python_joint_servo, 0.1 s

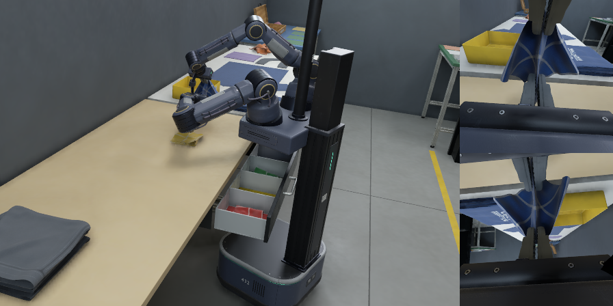R joints -55 72 -25 67 -37 81 -55, 517 11 1010, 27 -73 -63, 94 35 0, 4. L joints 61 95 67 102 -34 22 -84, 511 31 931, 34 -93 -16, -94 -35 0, 4. Torso joints 580. Base. Camera -880 1708 1633, 52 -74 -42, -79 -61 8
right.servo_j([-0.968, 1.265, -0.442, 1.167, -0.650, 1.415, -0.968])
right.gripper.move(0.004)
left.servo_j([1.059, 1.666, 1.178, 1.782, -0.593, 0.382, -1.464])
left.gripper.move(0.004)
torso.move(0.580)
base.move(0.000, 0.000, 0.000)

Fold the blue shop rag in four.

right.servo_j([-0.962, 1.259, -0.436, 1.165, -0.644, 1.407, -0.972])
right.gripper.move(0.000)
left.servo_j([1.050, 1.641, 1.170, 1.784, -0.591, 0.376, -1.449])
left.gripper.move(0.000)
